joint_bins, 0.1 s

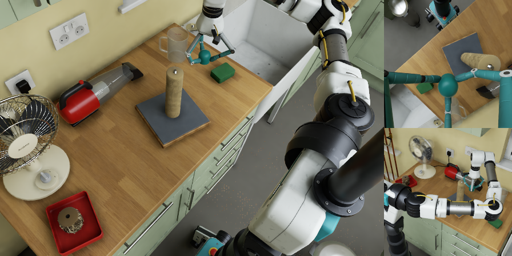R joints 88 67 -74 100 -89 103 -166, 473 -332 248, 0 0 -100, 95 32 0, 34, tips 0 -23 166, 21 12 167, -21 12 167. Torso joints 480. Camera 82 339 995, 28 -48 -83, -78 -61 9

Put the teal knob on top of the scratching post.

128 120 128 125 127 128 133 29 128 128 128 128 128 128 128 128 128 128
